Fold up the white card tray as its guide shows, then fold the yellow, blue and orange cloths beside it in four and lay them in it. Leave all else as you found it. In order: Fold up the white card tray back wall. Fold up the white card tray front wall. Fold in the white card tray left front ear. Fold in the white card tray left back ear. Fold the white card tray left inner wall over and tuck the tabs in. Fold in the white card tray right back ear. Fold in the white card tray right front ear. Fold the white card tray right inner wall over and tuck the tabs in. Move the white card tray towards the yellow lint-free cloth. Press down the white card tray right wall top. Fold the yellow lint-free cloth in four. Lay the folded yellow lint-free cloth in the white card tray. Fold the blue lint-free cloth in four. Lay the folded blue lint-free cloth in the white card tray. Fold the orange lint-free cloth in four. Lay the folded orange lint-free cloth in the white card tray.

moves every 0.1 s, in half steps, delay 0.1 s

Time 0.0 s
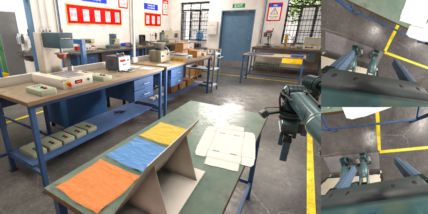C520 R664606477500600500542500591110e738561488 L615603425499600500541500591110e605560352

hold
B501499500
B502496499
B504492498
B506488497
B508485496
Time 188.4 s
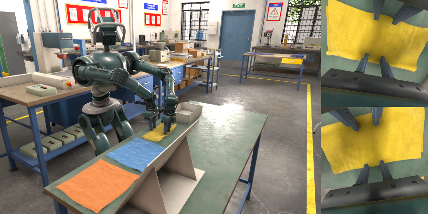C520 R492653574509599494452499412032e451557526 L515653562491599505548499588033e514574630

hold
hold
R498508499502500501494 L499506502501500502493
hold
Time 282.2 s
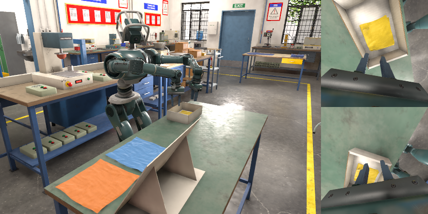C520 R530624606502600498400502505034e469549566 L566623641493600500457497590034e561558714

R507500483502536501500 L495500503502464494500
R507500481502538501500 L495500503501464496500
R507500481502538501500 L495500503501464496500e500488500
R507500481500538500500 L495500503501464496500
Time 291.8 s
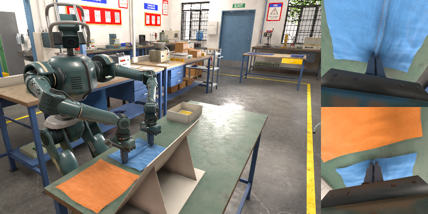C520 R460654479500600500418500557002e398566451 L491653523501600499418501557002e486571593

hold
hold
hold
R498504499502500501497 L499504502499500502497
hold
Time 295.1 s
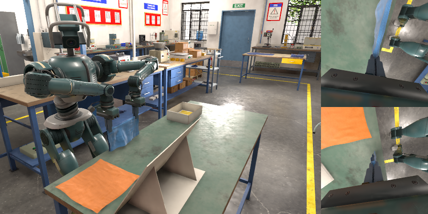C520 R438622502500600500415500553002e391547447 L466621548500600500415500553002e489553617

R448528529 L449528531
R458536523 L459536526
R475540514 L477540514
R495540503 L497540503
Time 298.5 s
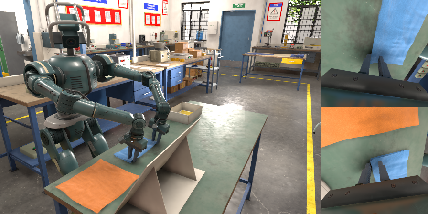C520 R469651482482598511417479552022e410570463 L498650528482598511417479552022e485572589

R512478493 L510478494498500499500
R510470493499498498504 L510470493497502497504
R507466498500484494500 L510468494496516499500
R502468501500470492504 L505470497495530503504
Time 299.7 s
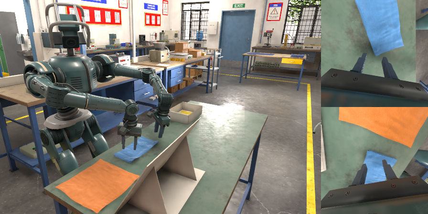C520 R465638486493600504400493498044e404561455 L501637525484598510459484590045e486567588

R468500531500462494500e487492488 L496500493493538504500
R468500531498462493504 L494500490495536505504
R472502532498464493500 L493502490495536503500
R476502533497464495503 L491502487493538502504
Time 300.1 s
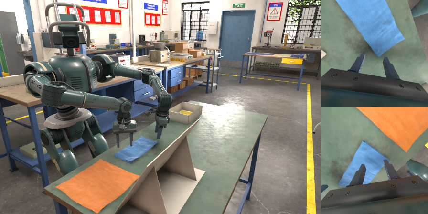C520 R459638493497600502405498470052e401559453 L500637523483598510486487598052e485567587

R481502532497462495500 L489500487493538504500
R487502532497462495504 L489500487493536504504
R495502532497462495500 L488502484493536504500e496498484
R504502530495462495504 L485502481493538504503
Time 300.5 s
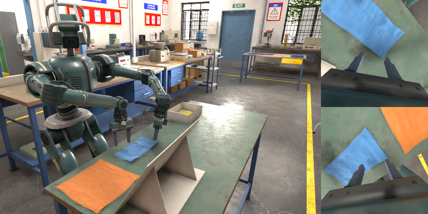C520 R455639500501600499417501445059e401558453 L498638520484598510514493599060e484568585

R509502527495462495500 L483502481493538502500
R513502527495462496503 L481504480495536503504
R518502530495462496500 L479502477495536505500
R520504533495464496503 L476502474495534505503
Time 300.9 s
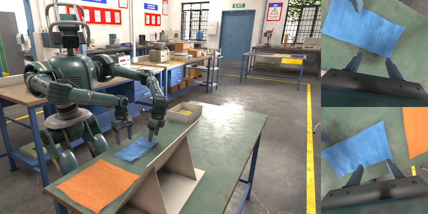C520 R458639506505600496436501423066e405558456 L494638516484598510541497591067e483568581

R521504535497478497500 L473504471495522503500
R523504538 L471504469
R526504541 L472504467
R524502540 L472504467
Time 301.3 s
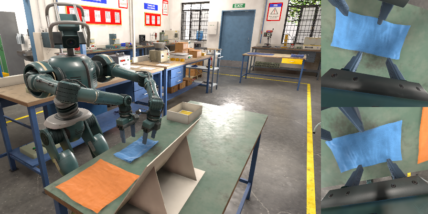C520 R462640514507600495447500415069e411559462 L488639510483598510553500585070e480570576

R515500527 L481502478
R506500510
hold
hold
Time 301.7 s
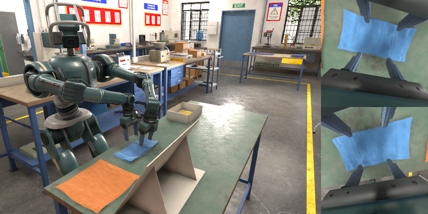C520 R465640518507600495447500415069e415560467 L485639506483598510553500585070e478571572

L500500500
R500504500 L500504500e500494500
R495524503 L496524499
R491546504 L494544500
R493552502 L496552501
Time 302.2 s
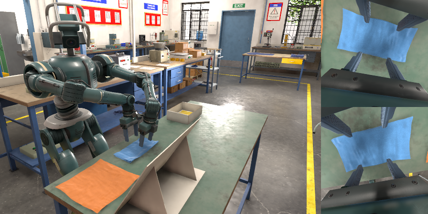C520 R465642518507600495447500415069e415561467 L485641506483598510553501585070e478571572

R498544501 L500544500
R499532502 L500532500
R500524500 L500522500
R500516500 L500516500
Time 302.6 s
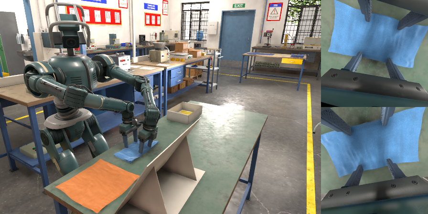C520 R464652519507600495447500415069e415567468 L484650506483598510553500585070e476576570

R500510500 L500512500
R500506500 L500506500
hold
hold
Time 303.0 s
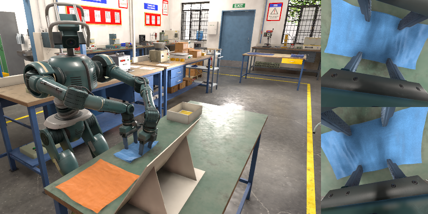C520 R464653519507600495447500415069e415568469 L484652506484598510553500585070e475577570

R500506500500500500493 L500504500500500500493
hold
R500508500 L500506500
hold
R500508500500500500493 L500506500499500502493
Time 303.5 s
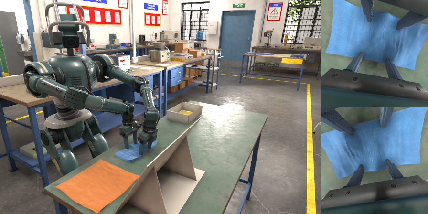C520 R464653519508600495447500415063e415568469 L484652506484598510553500585063e475577570

hold
hold
hold
hold
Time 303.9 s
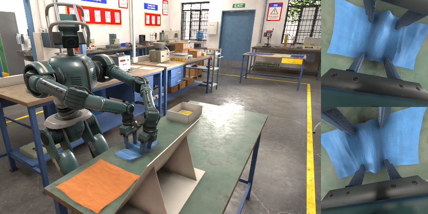C520 R464653519508600495447500415056e415568469 L485652506484598510553500585056e475578570

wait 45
R498508499502500501493 L498506499500500500493
hold
L498506499499502502493
hold
hold
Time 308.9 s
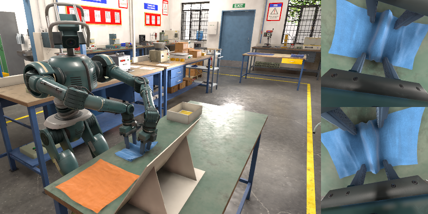C520 R464653519508600495447500415049e415568469 L484652506484598510553500585049e475577570

L500506500500500500500
R500508500500500500493 L499506502500500500493
hold
hold
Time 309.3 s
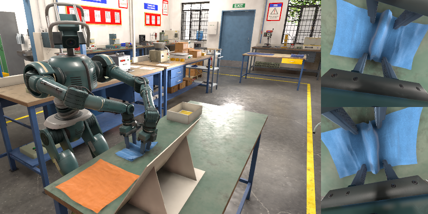C520 R464653519508600495447500415043e415568469 L484652506484598510553500585042e475577570

R498508499502500501497 L500506500
R498508499500500500490
hold
L500506500499500502493
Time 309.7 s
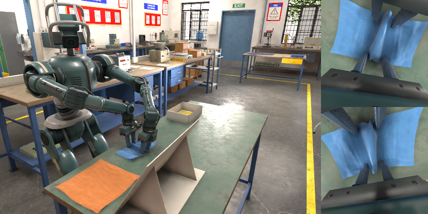C520 R464653519508600495447500415033e415568469 L484652506484598510553500585042e475577570

hold
hold
L500506500500500500500
R498508499502500501493 L500506500500500500493
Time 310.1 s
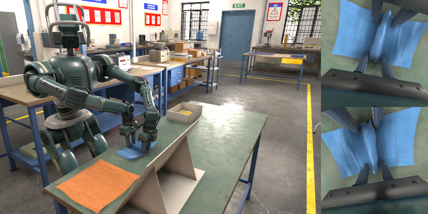C520 R464653519508600495447500415033e415568469 L484652506484598510553500585035e475578570

hold
hold
R500508500
R500508500499500502493 L500506500499500502493
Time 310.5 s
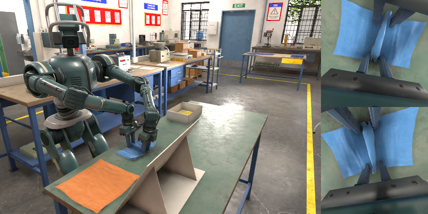C520 R464653519508600495447500415026e415568469 L484652506484598510553500585028e475578570

hold
L498506499500500500497
hold
hold
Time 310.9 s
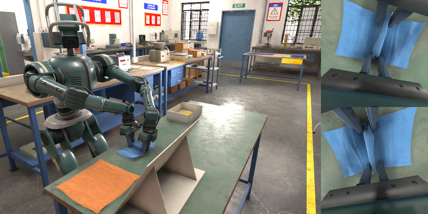C520 R464653519507600495447500415019e415568469 L484652506484598510553500585019e475578570

hold
R498508499500500500493 L499506502499500502493
hold
R498508499500500500493
L500506500
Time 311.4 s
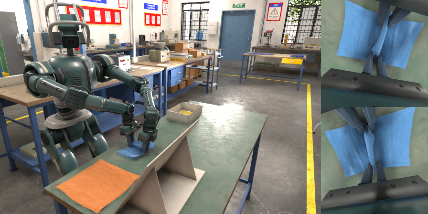C520 R464653519508600495447500415013e415568469 L484652506484598510553500585012e475578570

R498508499502500501503 L500506500500500500496
hold
hold
hold
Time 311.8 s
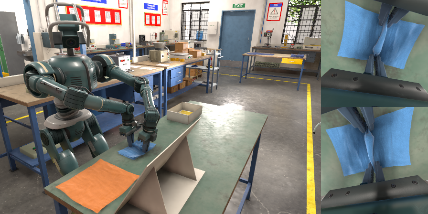C520 R464653519508600496447501415007e415568469 L484652506484598509553501585007e475578570

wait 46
R498508499499500502497 L500506500502500501497
hold
R498506499 L501504502
hold
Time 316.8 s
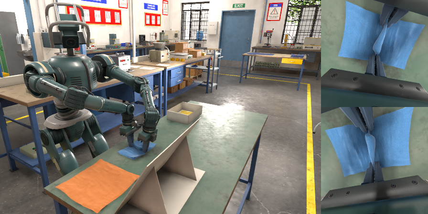C520 R464653519508600496447500415004e415568469 L484652506484598510553500585003e475578570

R498506499500500500497 L501504502500500500497
R498508499
hold
R498506499499500502504 L502504501500500500504
hold
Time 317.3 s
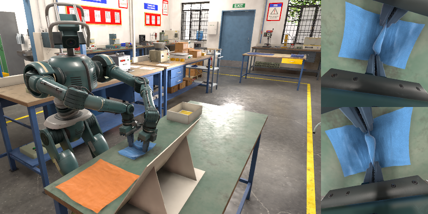C520 R464653519508600496447501415003e415568469 L484652506484598510553500585003e475578570

hold
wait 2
R498500499 L502498501
R498490499e501484498 L502490501
R498478499 L502478501
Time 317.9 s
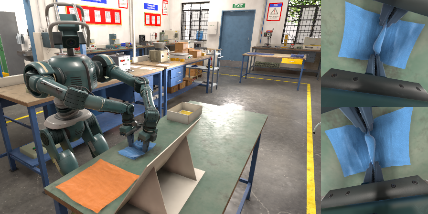C520 R464653519507600495447500415004e415568469 L484652506484598510553500585003e475578570

R500468500 L500468500e508478502
R500460500 L500460500e509472505
R500452500 L500454500e510470507
R498448499 L500448500
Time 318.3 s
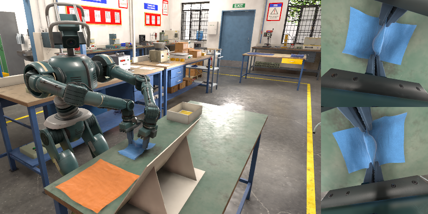C520 R464647519507600495447500415004e415563468 L484646506484598510553500585003e477573571

R499446498 L501444498
R501448496 L501446496
R500450494 L500450494
R500454492 L500454492
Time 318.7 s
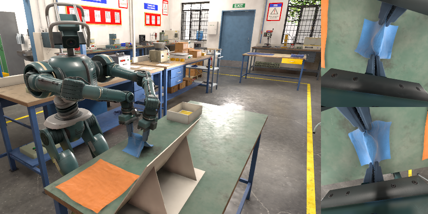C520 R464636518507600495447500415004e414556466 L484635506484598510553500585003e479568572

R500462492 L501462490
R502472492 L501470490500502500500
R500480492 L501480490
R500488494 L502490494
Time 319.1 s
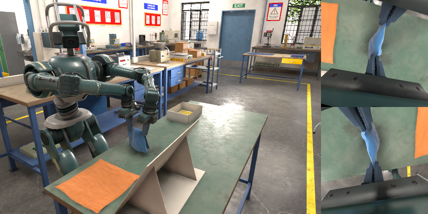C520 R464627517507600495447500415004e412552465 L484626504484598510553500585003e478564571

R501496496 L501498496
hold
hold
hold
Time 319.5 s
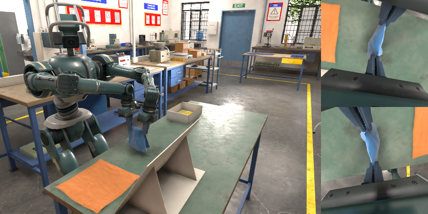C520 R464626516507600495447500415004e412551464 L485625503484598510554500584003e478563570

hold
hold
hold
hold
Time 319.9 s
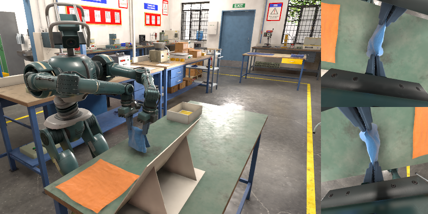C520 R464626516507600495447500415004e412551464 L485625503484598510554500584003e478563570

hold
hold
hold
hold
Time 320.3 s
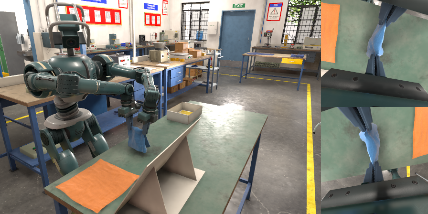C520 R464626516507600495447500415004e412551464 L485625503484598510554500584003e478563570

hold
hold
hold
hold
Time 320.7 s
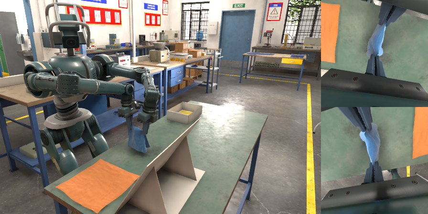C520 R464626516507600495447500415004e412551464 L485625503484598510554500584003e478563570

hold
hold
hold
hold
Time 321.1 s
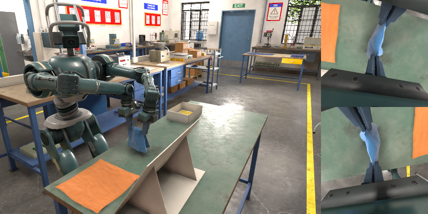C520 R464626516507600495447500415004e412551464 L485625503484598510554500584003e478563570

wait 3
B500502500
B500504500
R500500500 B500507500
B500510500
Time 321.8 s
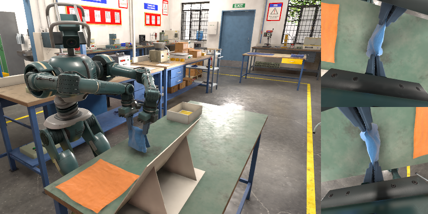C520 R465626517507600495447500415004e412551465 L485625504484598510554500584003e478563571

B500513500
B500515500
B500518500
B500520499
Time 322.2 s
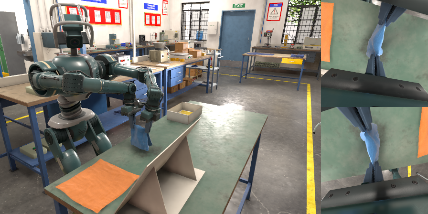C520 R468626521507600495447500415004e415551469 L488625509484598510554500584003e481563575

B500522499
B500524500
B500527500
B500529500
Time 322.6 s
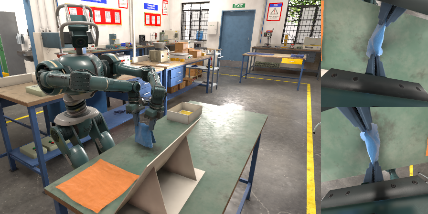C520 R473626530507600495447500415004e419551477 L493625517484598510554500584003e486563583

B500531500
B500532500
B500534499
B500535499
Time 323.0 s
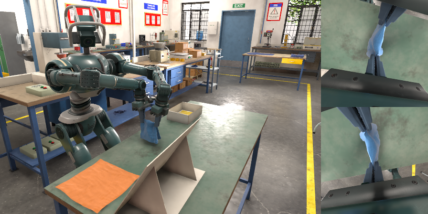C520 R480626541507600495447500415004e426551488 L500625528484598510554500584003e492563594

B500536500
B500537500
B500539499
B500540499
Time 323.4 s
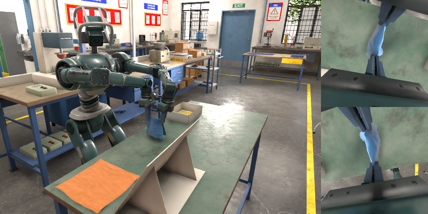C520 R488626554507600495446500416004e434551501 L508625541484598510554500584003e500563607

B500540500
B500540500
B500540499
B500541499
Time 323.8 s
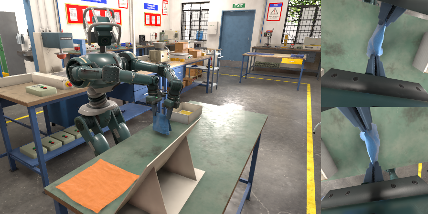C520 R497626569507600495446500416004e443551516 L517625556484598510554500584003e509563621

B500541500
B500540500
B500539500
B500539499
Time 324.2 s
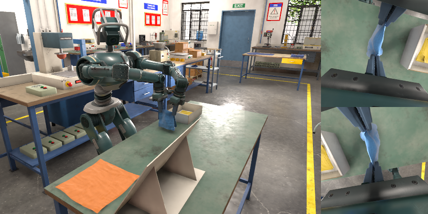C520 R506626584507600495446500416004e452551530 L526625571484598510554501584003e519563636

B500539499
B500537500
B500536500
B500535500
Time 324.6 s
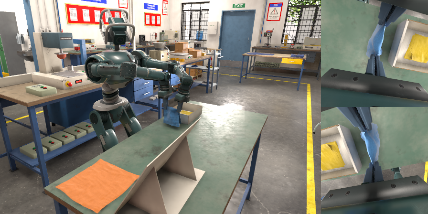C520 R515626597507600495446500416004e461551544 L535625584484598510554500584003e527563650

B500533499
B500531499
B500530500
B500528500
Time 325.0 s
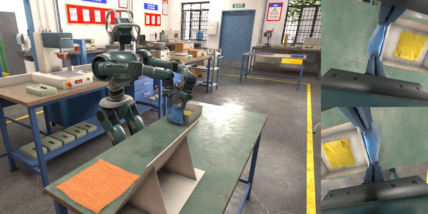C520 R522626609507600495446500416004e468551557 L542625596484598510554500584003e535563662

B500526500
B500524500
B500521500
B500519499
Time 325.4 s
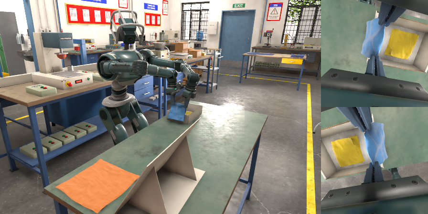C520 R528626618507600495446500416004e474551566 L548625605484598510554500584003e541563672

B500517499
B500514500
B500511500
B500509500
